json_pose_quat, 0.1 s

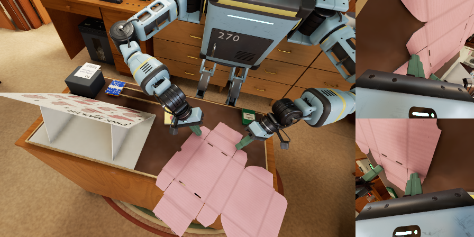R 507 -81 30, -1 58 -82, 2 -82 -58, 0. L 523 89 30, 34 -45 -83, 45 -69 56, 0. Base. Camera 894 -116 625, -58 -9 -81, -25 97 7
{"right": {"position": [0.507, -0.081, 0.030], "rotation": [0.302, -0.953, -0.009, 0.002], "gripper": 0.000}, "left": {"position": [0.523, 0.089, 0.030], "rotation": [0.277, 0.914, 0.279, 0.100], "gripper": 0.000}, "base": [0.000, 0.000, 0.000]}

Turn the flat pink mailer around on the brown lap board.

{"right": {"position": [0.504, -0.108, 0.019], "rotation": [0.285, -0.957, -0.049, 0.017]}, "left": {"position": [0.483, 0.063, 0.020], "rotation": [0.271, 0.908, 0.306, 0.094]}}
